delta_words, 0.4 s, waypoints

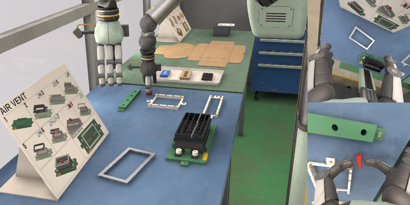R -35 662 1729, 0 100 0, 5 0 100, 24, tips 0 -22 129, 23 103 129, 0 20 131, -23 102 129. L -125 354 1081, 0 100 -1, -6 1 100, 126, tips 0 76 145, 23 -74 147, 0 -74 147, -23 -74 147. Base. Camera 679, -1 38 92, 100 2 0

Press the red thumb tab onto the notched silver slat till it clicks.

R down 1 away 4 tipaway 1 ccw 1t500500500i500500500m500500500r500500500 L right 0 tipaway 0 B500500500
